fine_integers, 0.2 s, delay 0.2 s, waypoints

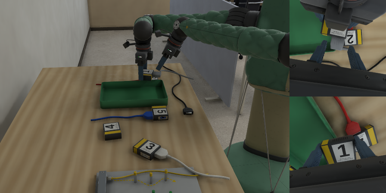R 473 -560 71, 0 -1 -100, -94 -34 0, 76. L 433 -490 116, 16 -44 -88, -94 -33 0, 53. Camera 1557 114 643, -75 -46 -48, -52 85 0
47318,-55987,7070,25646,-18084,62,7567,43320,-49038,11614,22849,-16231,5761,5296

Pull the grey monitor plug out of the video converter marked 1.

47353,-55968,7057,25658,-18078,35,6172,43610,-50264,8414,22831,-16342,5640,5296
